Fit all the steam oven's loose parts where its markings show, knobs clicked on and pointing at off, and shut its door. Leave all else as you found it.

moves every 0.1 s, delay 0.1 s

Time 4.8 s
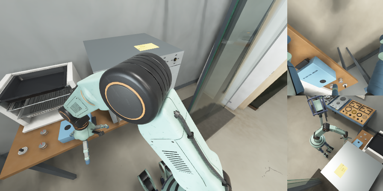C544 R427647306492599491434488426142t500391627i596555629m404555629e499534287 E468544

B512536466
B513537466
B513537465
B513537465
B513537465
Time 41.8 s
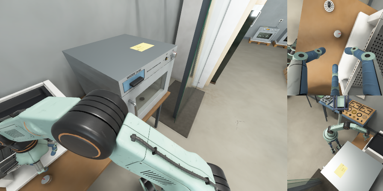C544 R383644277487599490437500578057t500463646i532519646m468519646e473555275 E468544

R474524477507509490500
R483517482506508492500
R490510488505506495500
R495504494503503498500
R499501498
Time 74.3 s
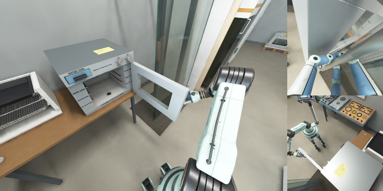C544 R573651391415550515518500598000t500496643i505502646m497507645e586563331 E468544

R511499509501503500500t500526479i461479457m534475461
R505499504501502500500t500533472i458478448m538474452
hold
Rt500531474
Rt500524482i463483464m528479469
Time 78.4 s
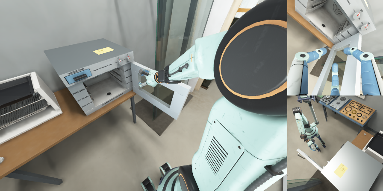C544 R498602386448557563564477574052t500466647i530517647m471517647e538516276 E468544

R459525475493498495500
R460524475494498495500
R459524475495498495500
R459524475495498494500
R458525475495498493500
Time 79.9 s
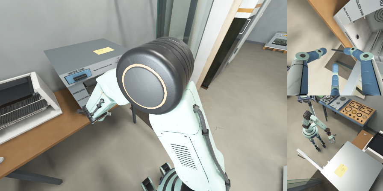C544 R428641345468580551551469580052t500466647i530517647m471517647e504529288 E468544

R456521474502501497500
R458521473501502498500
R459522472501502499500
R461523471500502499500
R462524470499503499500
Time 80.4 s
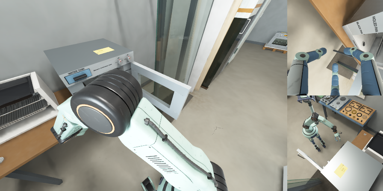C544 R402654329475580555552464577052t500466647i530517647m471517647e480547283 E468544

R464525469498504499500
R465526467497504499500
R468526466495504499500
R469525465493504499500
R471523465490503500500
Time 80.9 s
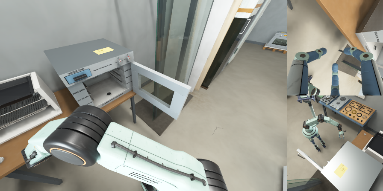C544 R383668310482584551557467575052t500466647i530517647m471517647e464566274 E468544

R473521466489503501500
R479515473490503501500
R485509481493501500500
R493504490496500500500
R498501497
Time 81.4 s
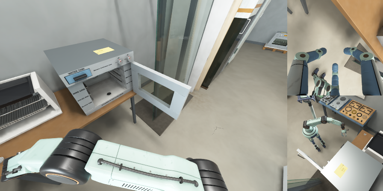C544 R372676296484591538561478576052t500466647i530517647m471517647e458578270 E468544

hold
R500500501
hold
hold
R500500501
hold
R500500501
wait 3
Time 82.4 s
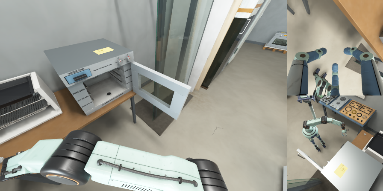C544 R371677295484591537561479577052t500466647i530517647m471517647e458578270 E468544

B500501500
B502504500
B504509500
B506512500
B508515500
B510519500
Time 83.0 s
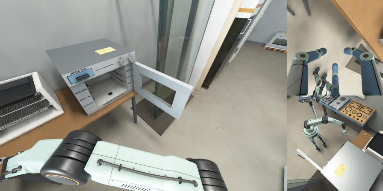C544 R371677295484591537561480577052t500466647i530517647m471517647e458578270 E468544

B511522500
B512524500
B514526500
B515529500
B516531500
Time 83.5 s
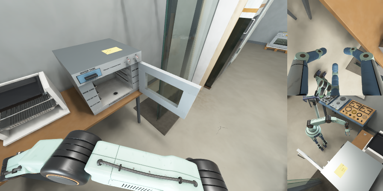C544 R371677295484591537561480577052t500466647i530517647m471517647e458578270 E468544

B517533500
B518535500
B518536500
B519537500
B519538500
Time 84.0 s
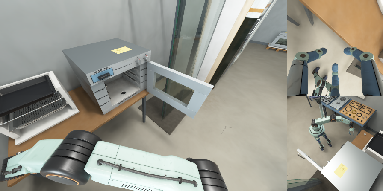C544 R371677295484591537561480577052t500466647i530517647m471517647e461578270 E468544

B520538499
B520538499
B519538500
B519538500
B519537500
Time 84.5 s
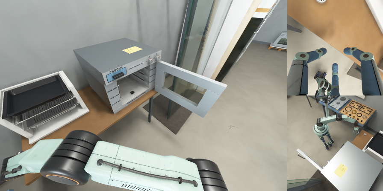C544 R371677295484591537561480577052t500466647i530517647m471517647e461578270 E468544

B518536500
B517534500
B517533500
B516530500
B514528500
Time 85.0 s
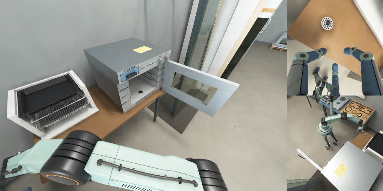C544 R372677295484591537561479577052t500466647i530517647m471517647e460578271 E468544

B513526500
B512523500
B510520500
B508517500
B507514500
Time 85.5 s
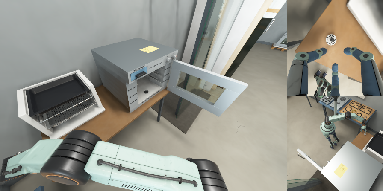C544 R372677295484591537561479577052t500466647i530517647m471517647e460578270 E468544

B506511500
B504507500
hold
hold
hold
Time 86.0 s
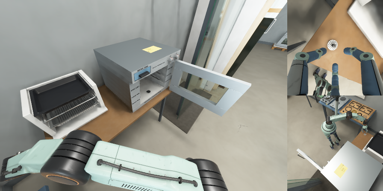C544 R371677295484591537561479577052t500466647i530517647m471517647e458578270 E468544

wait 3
R500500500
hold
hold
R497506504t500512500i489494500m511494500
R494513508
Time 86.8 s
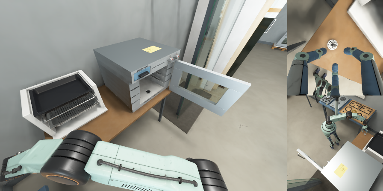C544 R371677295484591537561480577052t500466647i530517647m471517647e458579271 E468544

R492517510t500504499i497498499m502499499
R492516510t500511495i485491493m515491493
R494516508t500501499i498499499m502499499
R496515505t500514495i483490492m517490492
R498514503t500522489i474485482m526485482
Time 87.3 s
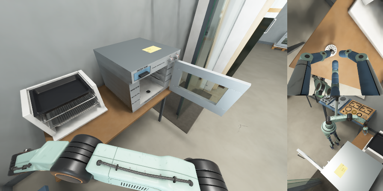C544 R368686300484592537561479577021t500480644i516509644m485509644e455591272 E468544

R499513501t500530481i466480470m534480470
R500511500t500490505i511506507m489506507
R500510500t500487507i513510508m487509508
R500506500t500487507m486509509
Ri508506504m483510510
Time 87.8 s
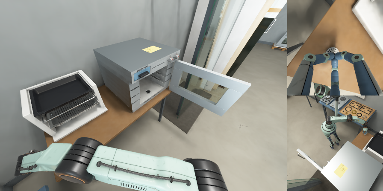C544 R367691301484591537561480577006t500485644i511505643m495503638e454594272 E468544

R501506501t500499500m480511510
Rm478512512
Rt500502500i499500500
Rt500506500i496497500m489505509
Rt500505501m492504508
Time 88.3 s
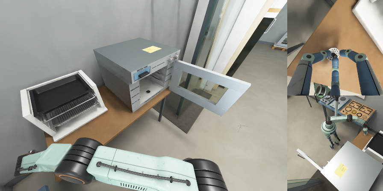C544 R366690300483591537561480577016t500480646i518511647m494504640e454594272 E468544

Rt500505500i496497500m493503507
Rt500505500i495498500m493503507
Rt500506500i495498500m493503507
Rt500505500i495498500
Rt500501500i495497500m492502508
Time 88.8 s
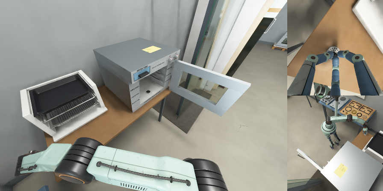C544 R367691300483591537561480577003t500488647i512507647m499503639e454594272 E468544

Rt500500499i495497499m493502507
Ri494496499
Ri498499498m494501506
hold
Rm494502506
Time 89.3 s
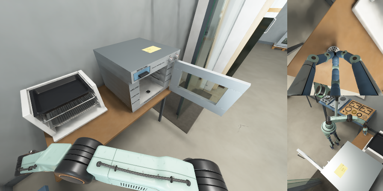C544 R367691300483591537561480577002t500488647i512506648m500501641e454594272 E468544

R500507501i497499499m495502506
Rt500501500i498499499
Rm495502506
Rt500503498i494497497m493503504
Rt500507497i490495495m496502503
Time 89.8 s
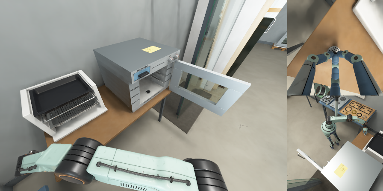C544 R367691300483591537561480577004t500487647i512507648m503499640e454594272 E468544

Rm495502502
Rm496502503
Rt500504498i494496497m493503504
hold
hold
Rm494503505
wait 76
R501502501
R501499501t500500499i497497498m490505506
R501496500t500494500i503501499m483509506
R500495500t500490500i508504499m479511506
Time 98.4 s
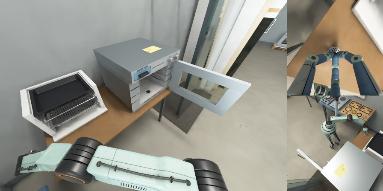C544 R367690301484591537561479577003t500487646i511507647m498502642e455593272 E468544

R500495500t500490500i509505500m480511504
R500496500m483509503
R500497501m487507502
R500498502m490505502
R499498503
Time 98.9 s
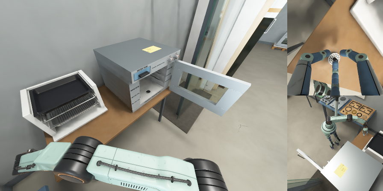C544 R367688301484591537561479577031t500477646i520512647m479513646e455592272 E468544

R499499503
R499500502m498500501
R500500501m500499501
Rm501499501
Rm502499500
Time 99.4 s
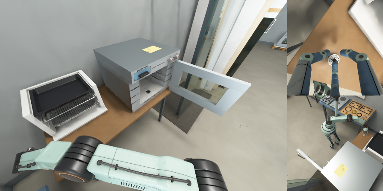C544 R367687302484591537561479577034t500477646i520512647m475514647e455592273 E468544

Rm503499500
Rm503499500
R499500500m503498499
Rm503499499
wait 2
R501495499
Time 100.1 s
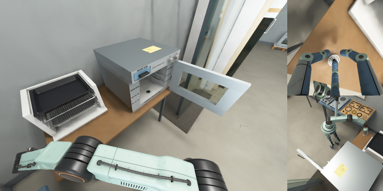C544 R367687302484591537561479577031t500477646i520512647m480512647e455592273 E468544

R503490500
R508492501
R514497503
R516500503
R515503503
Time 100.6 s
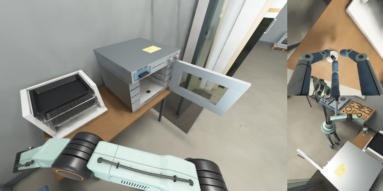C544 R370685302484591537561480577031t500477646i520512647m480512647e457585274 E468544

R509507502
R503510501
R501512500
R500511500
R500511500
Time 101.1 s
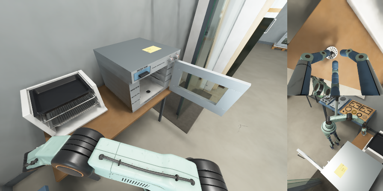C544 R374689303484591537561479577031t500477646i520512647m480512647e457584275 E468544

R500510500
R500506500
hold
hold
Rt500504501i496497500m504497500
hold
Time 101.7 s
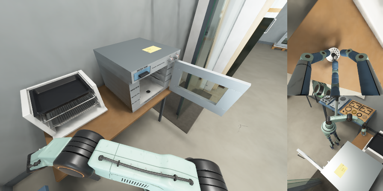C544 R374692303484591537561480577030t500477646i520512647m480512647e457586275 E468544

Rt500504500i496497500m504497500
Rt500506500i495497500m504497500
Rt500506500i495497500m504498500
Ri495497500m505498500
Rt500505500i495497500m505498500
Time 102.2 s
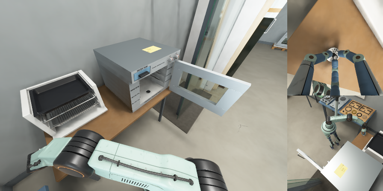C544 R374692303484591537561480577016t500484647i514508647m485508647e457586275 E468544

Ri499500500m505497500
Rt500503499i496498498m503498499
Rt500506496i491495494m507495495
Rt500507496i489494494m509495494
hold
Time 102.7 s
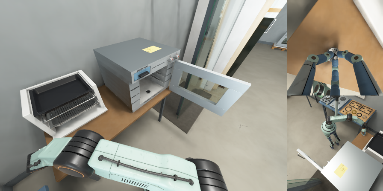C544 R374692303484591537561479577010t500487647i511507646m488507647e457586275 E468544

Ri491495495
hold
hold
R501489498
R503477496
R507468496499500500500
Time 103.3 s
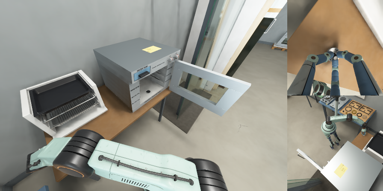C544 R375689303484591537561480577010t500487647i511506646m488507646e458582274 E468544

R513466500498500499500
R524473514496499498500
R535483527494499497500
R540490533493499497500t500508496i490494495m510494494
R541493534493499497500t500509495i489494494m512493493
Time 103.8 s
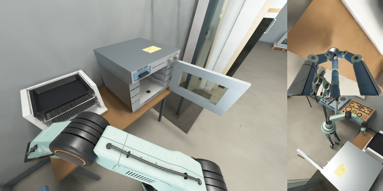C544 R385676308485594532559483579010t500487647i511506646m488507646e465567280 E468544

R542493533493499497500t500510495i489493494
R543493532493499498500
R543494531494499499500t500508496i490494495m511494494
R545494531495499499500t500506497i493496496m508495495
R544494529495499499500
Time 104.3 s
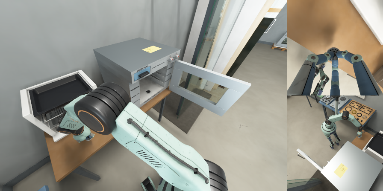C544 R408672326487597520557491582009t500488646i511506646m488507646e478553293 E468544

R545494529495499499500
R545495528496499499500
R545495527497499500500
R546496528497498500500
R546496528497498500500
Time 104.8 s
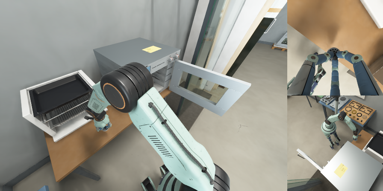C544 R436669343487599511555498583010t500487646i511506646m488507646e495543304 E468544

R545497527498499501500
R545497526499499502500
R546497527
R547498528500499502500
R546499529500499502500
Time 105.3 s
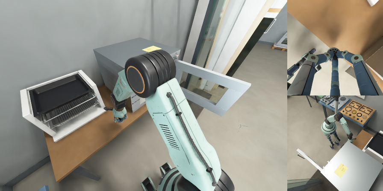C544 R461667358484598508553502585010t500487646i511506646m488507646e509539310 E468544

R544499529501499502500
R544499528502499502500
R545499529503500503500
R543500530503500503500
R543501532504499502500
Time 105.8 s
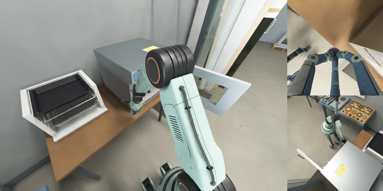C544 R486667375478597511553503585010t500487646i511506646m488507646e521539317 E468544

R542501533505499502500
R542501533506500502500
R541501534507500502500
R540501534507500502500
R540500535508501501500
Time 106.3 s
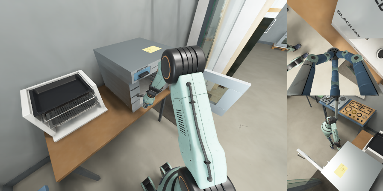C544 R508667394474594520552496585010t500487646i511506646m488507646e532543324 E468544

R539500535508501501500t500507497m510494495
R539501536509501500500
R538501537509501499500
R536500539510502499500
R529500538510502499500t500509495i491494495m511493493
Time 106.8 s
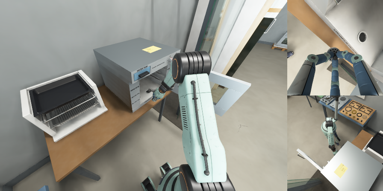C544 R528668412473590533553485583010t500487646i511506646m488507646e541548330 E468544

R512502536507502498500t500510495i490494495m513493493
R494505534504501498500
R481507530
R478507525
R479506521
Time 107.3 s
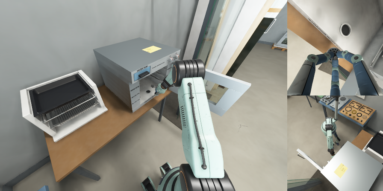C544 R532669432476587543554476580009t500488646i511506646m489507646e543559338 E468544

R484505516t500508496i491495496m510493494
R491503509t500506497i493496497m508494495
hold
hold
R500500500501500500500t500507497
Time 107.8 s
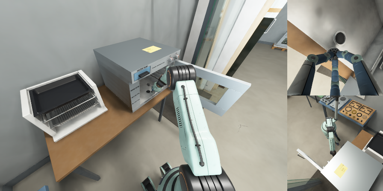C544 R525672439476587543554475580010t500487646i511506646m488506646e540566341 E468544

hold
hold
R493502507499500501500
R486505515498500501500
R483507519497500501500
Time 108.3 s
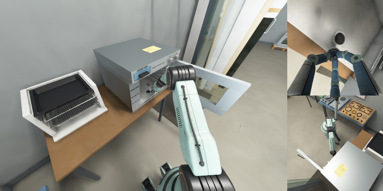C544 R524672440475587543555475580010t500487646i511506646m488506646e539567342 E468544

R482506520498500502500
R482506520498501502500
R484507518498500502500
R490508511499500501500
R496508504
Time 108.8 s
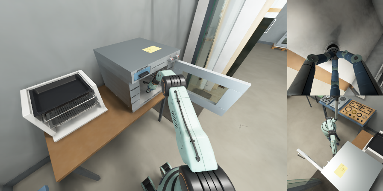C544 R514676450473588539555481581010t500487646i511506646m488506646e536583348 E468544

R499505501
R501504500
R502502499
R502502498
R501502499499500500500
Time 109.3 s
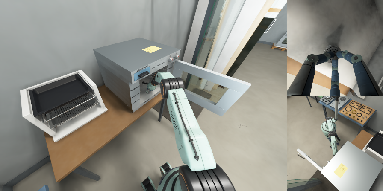C544 R513679451473588539556481581010t500487646i511506646m488506646e536586348 E468544

R500502500499500499500
R500503500499500498500
R500502500i492495496m510494494
R500502500499500499500t500508496i491495495
R500502501498500499500t500509495i489494494m511493493
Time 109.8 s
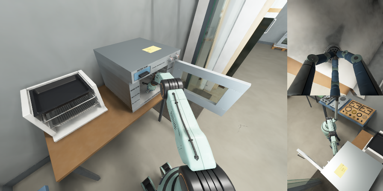C544 R513680451474589538555481581010t500487646i512506647m489507646e536587349 E468544

Rt500510495m512493493
R500502500
hold
hold
Rt500507496i491495495m508494495
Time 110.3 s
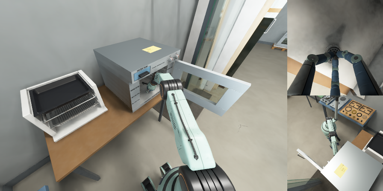C544 R513680451475590536555482581009t500488646i512506647m489507646e535589349 E468544

R501500499t500502499i497498499m503498499
R502496498503500500500t500499500i501501500m499501500
R504492495505501500500t500497500i503502500m497502500
R510488489505502500500t500495500i504503500m496502500
R516487483504501500500t500483500i514508500m485508500
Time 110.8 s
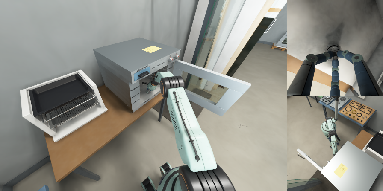C544 R514678450476588541556478580014t500486646i514507647m487508646e535583348 E468544

R523487476t500485500i513508499m487507500
R527487471501500500500i510506499m490505500
R531486467i504503500
R533484463
R525480459501496501500
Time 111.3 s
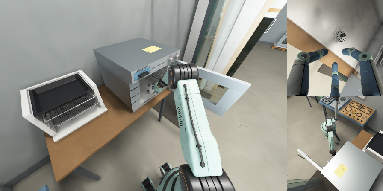C544 R529670435476586545557475578044t500470646i526515646m474515646e540563340 E468544

R512476458502492502500
R494474459505488502500
R480475461507485502500
R473476460509485501500
R471477460511487500500
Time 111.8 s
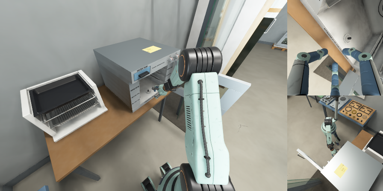C544 R529657412465581547542469585044t500470646i526515647m474515646e543543326 E468544

R469478460512488499500
R469479460512489498500
R469479461511490496500
R468479461511491495500
R468479463511492494500
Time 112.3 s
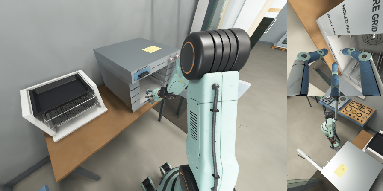C544 R512644390458572556523448583044t500470646i526515647m474515646e537529308 E468544

R471480466510493494500
R477484473507494495500
R484489482504496497500
R491494491502498498500
hold
